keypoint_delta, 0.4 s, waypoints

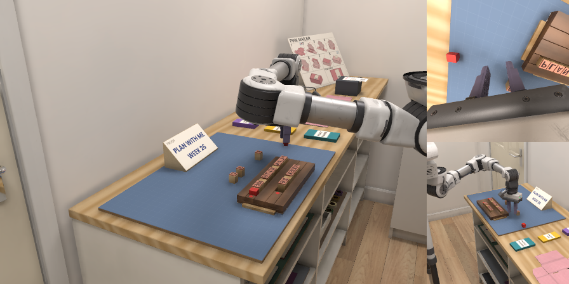R 214 423 1127, 0 100 -1, 5 -1 -100, 31. Base. Camera 498, -1 36 93, 100 2 0

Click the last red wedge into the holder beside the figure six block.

R517509587517499498483499502
